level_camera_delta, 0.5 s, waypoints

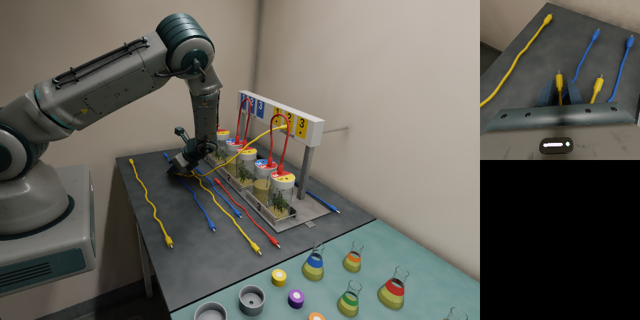R -220 470 865, -59 71 38, 49 -7 87, 26. Base. Camera 495, 3 43 90, 100 -6 0

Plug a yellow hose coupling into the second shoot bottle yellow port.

R493508504500500500500 B500500500
